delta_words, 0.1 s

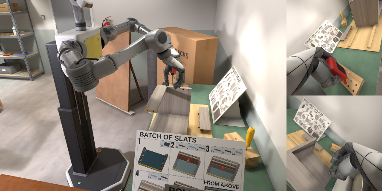R 125 400 903, -17 98 4, 98 17 -4, 20, tips 15 32 135, 25 69 136, 7 68 135, -11 69 132. L 230 554 1614, -1 100 1, -68 -1 73, 35, tips 14 -25 134, 29 -75 136, 9 -78 135, -11 -67 131. Base. Camera 1509, -1 45 89, 100 3 0

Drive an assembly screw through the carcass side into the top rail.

R right 0 tipaway 0 open 1t500500500i500501500m500500500 L left 1 down 4 tipaway 0 close 15t508449476i493532487m497519493r500500500
